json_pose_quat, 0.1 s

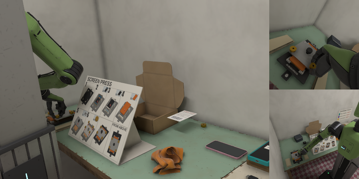R 294 -465 53, 0 1 -100, -8 -100 -1, 23, tips 15 27 125, 24 65 125, 6 66 124, -10 42 57. Base. Camera -927 370 528, 61 -75 -26, -79 -60 -10
{"arm": {"position": [0.294, -0.465, 0.053], "rotation": [0.006, -0.999, 0.039, 0.001], "gripper": 0.023, "thumb": [0.015, 0.027, 0.125], "index": [0.024, 0.065, 0.125], "middle": [0.006, 0.066, 0.124], "ring": [-0.010, 0.042, 0.057]}, "base": [0.000, 0.000, 0.000]}

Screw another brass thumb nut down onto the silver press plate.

{"arm": {"position": [0.295, -0.464, 0.053], "rotation": [0.001, -0.976, -0.217, 0.001], "thumb": [0.014, 0.028, 0.125], "middle": [0.006, 0.065, 0.124]}}
